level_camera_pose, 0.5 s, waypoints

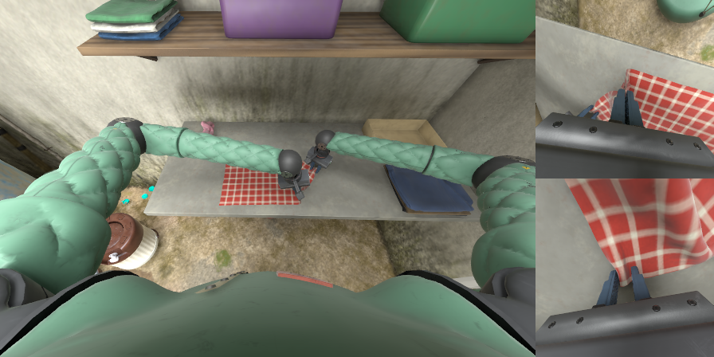R 243 738 566, 0 100 3, -77 -3 63, 23. L 122 638 382, 28 95 10, -96 28 2, 3. Base. Head 0 55. Camera 1571, 0 82 57, 100 0 0
R561684391500600503423497563023 L531660345528595510404528502003 B500500500 E500500

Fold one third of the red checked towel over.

R560685392500600503423498563010 L531660345528595510404528502001 E501500
